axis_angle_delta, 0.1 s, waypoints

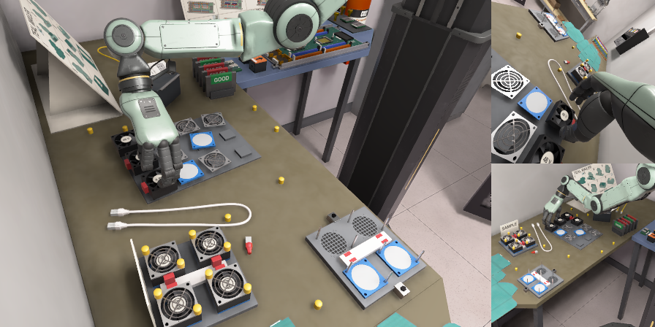R 693 -119 73, 17 0 -98, 3 100 0, 66, tips 19 13 149, 31 98 150, 8 99 150, -13 48 80. Base. Camera 889 398 594, -48 -55 -69, -79 61 5

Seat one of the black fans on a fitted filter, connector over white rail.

position: 0.1 0.1 -3.2; rotation: 0.32 0.02 -0.95 0.2; thumb: 0.0 0.0 0.0; index: 0.0 0.0 0.0; middle: 0.0 -0.1 0.0; ring: 0.1 0.0 0.0
